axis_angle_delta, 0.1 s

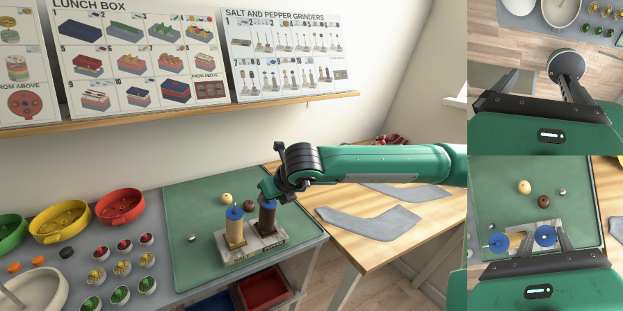R 501 -294 168, 49 0 -87, 0 -100 0, 49. L 335 382 335, 0 0 -100, 0 -100 0, 110. Base. Head -22 30. Camera 137 -33 567, 80 -32 -50, -37 -93 0

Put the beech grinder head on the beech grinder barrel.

right position: 0.0 0.1 -0.1; gripper: 6.8
left position: 0.0 0.0 0.0
base: 0.0 0.0 0.0
head: 0.0 0.1
